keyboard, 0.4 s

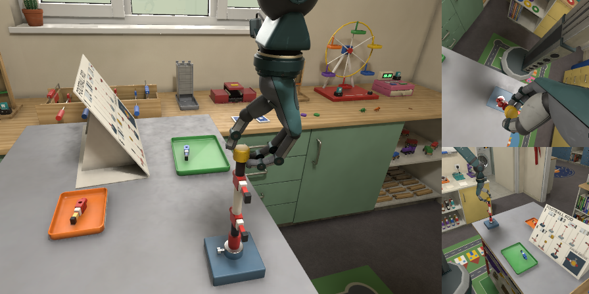R 47 230 417, -60 80 5, 80 60 -6, 26, tips 15 24 125, 24 65 126, 7 65 125. Base. Camera 1282, 2 47 88, 100 -4 0

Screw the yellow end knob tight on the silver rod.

> e1 x17 thumb 1 7 -3 index -1 -5 -1 middle -1 -4 -2
